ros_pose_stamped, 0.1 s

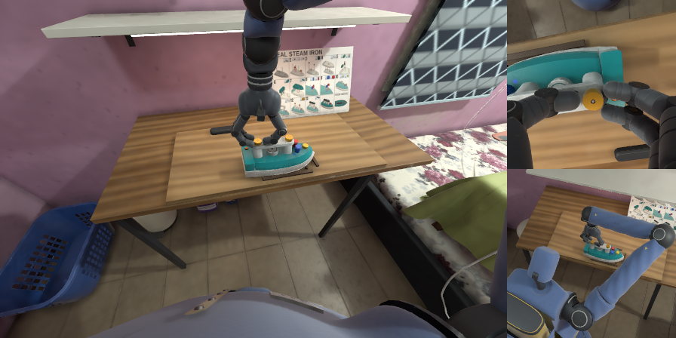R 556 5 133, 0 0 -100, -1 100 0, 25, tips 0 -24 158, 15 23 160, -15 23 160. Base. Head 3 48. Camera 134 0 480, 67 3 -74, 5 -100 0
pose: {position: {x: 0.5565, y: 0.0051, z: 0.1329}, orientation: {x: 0.004, y: -1.000, z: -0.001, w: 0.000}}
gripper: {position: 0.0245}
thumb: {thumb_x: 0.0000, thumb_y: -0.0243, thumb_z: 0.1583}
index: {index_x: 0.0152, index_y: 0.0226, index_z: 0.1602}
middle: {middle_x: -0.0152, middle_y: 0.0228, middle_z: 0.1602}
base: {forward: 0.0000, left: 0.0000, turn_left: 0.000}
head: {pan: 0.045, tilt: 0.837}

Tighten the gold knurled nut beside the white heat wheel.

pose: {position: {x: 0.5584, y: 0.0051, z: 0.1328}, orientation: {x: 0.212, y: -0.977, z: -0.002, w: 0.001}}
thumb: {thumb_x: 0.0000, thumb_y: -0.0242, thumb_z: 0.1583}
index: {index_x: 0.0152, index_y: 0.0224, index_z: 0.1604}
middle: {middle_x: -0.0152, middle_y: 0.0234, middle_z: 0.1603}
